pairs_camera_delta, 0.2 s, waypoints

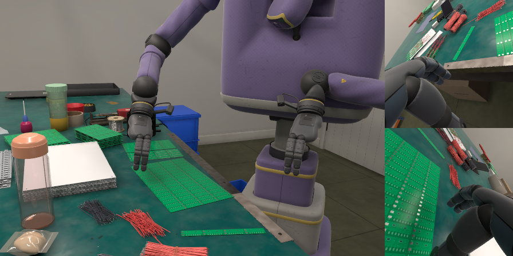R -136 83 893, -15 96 23, 8 25 -97, 83, tips 17 -11 104, 26 92 107, 7 92 107. L 246 80 796, -3 96 28, 39 -25 88, 83, tips 17 11 104, 26 -92 107, 7 -92 107. Camera 1135, 3 -96 -28

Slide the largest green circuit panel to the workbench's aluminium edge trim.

R: position x=-12 y=+12 z=-16 rotation rx=+0.1 ry=-12.2 rz=-0.6 | L: position x=+33 y=+4 z=-28 rotation rx=+0.0 ry=+0.0 rz=-0.1
